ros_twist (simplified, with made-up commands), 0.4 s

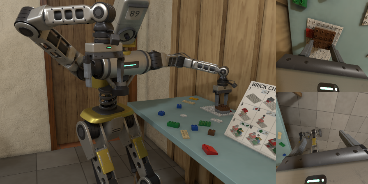R 369 -322 344, 0 0 -100, 0 -100 0, 110. L 235 650 60, 0 1 -100, -33 -95 -1, 57. Base. Camera 1036 -780 497, -72 65 -23, 67 74 1

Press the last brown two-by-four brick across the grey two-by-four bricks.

right_twist: {linear: {x: 0.000, y: 0.000, z: 0.000}, angular: {x: 0.00, y: 0.00, z: 0.00}}
right_gripper: {position: 0.110}
left_twist: {linear: {x: -0.001, y: 0.002, z: -0.029}, angular: {x: 0.00, y: 0.00, z: 0.00}}
left_gripper: {position: 0.047}
cmd_vel: {linear: {x: -0.001, y: 0.000}, angular: {z: 0.002}}
